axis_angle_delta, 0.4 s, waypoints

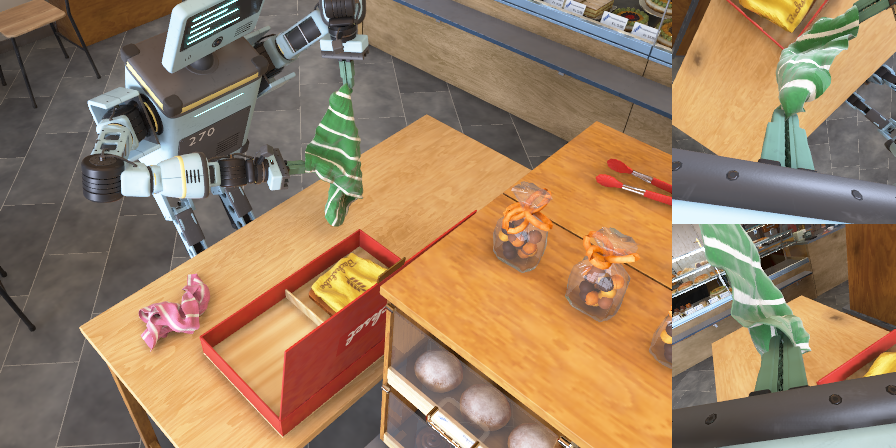R 525 23 340, 39 90 -18, 91 -41 -9, 2. L 520 173 528, 15 -1 -99, -90 -43 -13, 2. Base. Camera 1582 -834 1433, -54 48 -69, 68 73 -2

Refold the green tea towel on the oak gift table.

right position: -1.0 -2.5 1.3; rotation: -0.54 -0.32 0.78 10.4; gripper: 0.0
left position: -0.8 -0.2 -0.8; rotation: 0.16 0.17 -0.97 5.1; gripper: 0.0
